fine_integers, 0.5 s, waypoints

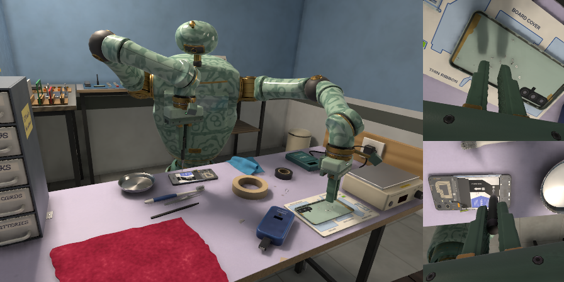R 534 -48 133, 1 -1 -100, 49 -87 1, 11. L 680 379 38, 7 1 -100, 65 -76 4, 12. Base. Camera 1282 -34 419, -94 9 -34, 8 100 5
53400,-4825,13287,30285,7930,71,1113,67983,37897,3848,29322,10868,1134,1235,0,0,0

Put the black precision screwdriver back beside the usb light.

53382,-4842,13308,30287,7930,79,0,67893,37901,5219,29321,10876,1125,1236,-4,-15,0
